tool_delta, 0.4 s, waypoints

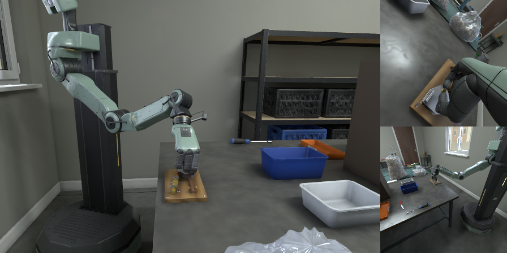R -4 330 756, -7 99 7, 23 8 -97, 5, tips 22 39 128, 24 73 130, 8 52 89, -13 48 79. Base. Camera 361, 0 22 98, 100 -1 0

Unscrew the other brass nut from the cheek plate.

R499498500499499541500t500500500i500500500m500500500r500500500
